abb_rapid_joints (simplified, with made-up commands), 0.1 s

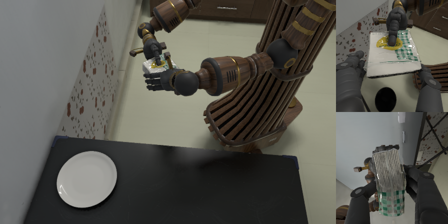R joints 19 0 45 95 -85 66, 535 0 895, 12 99 4, -4 5 -100, 26, tips 0 -21 144, 23 21 146, 0 23 146, -23 23 147. L joints 14 0 80 50 -93 3, 532 59 900, 0 -76 -64, -100 0 0, 119, tips 0 67 147, 23 -70 147, 0 -70 147, -23 -70 147. Torso joints 881. Camera 808 750 1713, -22 -53 -82, -93 37 1
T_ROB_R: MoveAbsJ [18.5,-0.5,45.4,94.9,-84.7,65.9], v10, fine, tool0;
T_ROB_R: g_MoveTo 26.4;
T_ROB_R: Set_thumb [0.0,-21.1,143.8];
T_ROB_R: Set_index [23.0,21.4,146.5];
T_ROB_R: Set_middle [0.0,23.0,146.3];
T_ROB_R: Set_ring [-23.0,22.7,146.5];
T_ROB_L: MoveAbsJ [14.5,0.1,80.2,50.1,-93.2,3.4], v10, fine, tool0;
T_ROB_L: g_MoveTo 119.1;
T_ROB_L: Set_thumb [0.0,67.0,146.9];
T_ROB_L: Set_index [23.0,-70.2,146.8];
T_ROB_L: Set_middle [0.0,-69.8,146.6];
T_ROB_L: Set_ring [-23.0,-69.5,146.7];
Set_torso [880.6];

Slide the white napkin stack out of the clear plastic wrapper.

T_ROB_R: MoveAbsJ [18.5,-0.5,45.4,94.9,-84.8,65.9], v10, fine, tool0;
T_ROB_R: g_MoveTo 11.3;
T_ROB_R: Set_thumb [0.0,-5.8,138.2];
T_ROB_R: Set_index [23.0,12.1,144.1];
T_ROB_R: Set_middle [0.0,12.5,143.4];
T_ROB_R: Set_ring [-23.0,11.8,143.3];
T_ROB_L: MoveAbsJ [14.3,0.9,80.7,50.9,-93.4,3.5], v40, fine, tool0;
T_ROB_L: g_MoveTo 118.0;
T_ROB_L: Set_thumb [0.0,66.4,146.6];
T_ROB_L: Set_index [23.0,-70.1,146.9];
T_ROB_L: Set_middle [0.0,-70.3,146.8];
T_ROB_L: Set_ring [-23.0,-69.8,147.1];
